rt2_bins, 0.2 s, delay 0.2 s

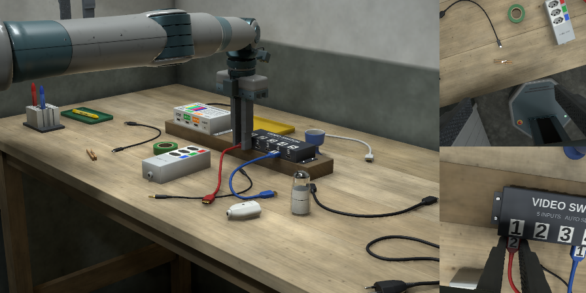R 793 -39 52, 0 0 -100, 14 -99 0, 19. L 490 181 343, 0 0 -100, 0 -100 0, 128. Camera -137 -1403 573, 51 80 -31, 84 -54 -1

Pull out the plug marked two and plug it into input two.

0 123 123 128 128 128 128 255 128 128 128 128 128 128 0
